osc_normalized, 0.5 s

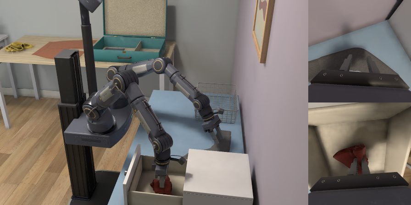R 458 -501 845, 0 0 -100, 1 -100 0, 11. L 702 -116 852, 48 -24 -85, -44 -90 0, 46. Base. Camera 649 -1666 1892, -17 87 -47, 98 18 -1

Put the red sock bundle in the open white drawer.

[0.000, -0.104, -0.087, -0.003, -0.010, 0.000, 0.33, -0.001, -0.002, 0.001, 0.000, 0.000, 0.000, 0.17, 0.000, 0.000, 0.000]
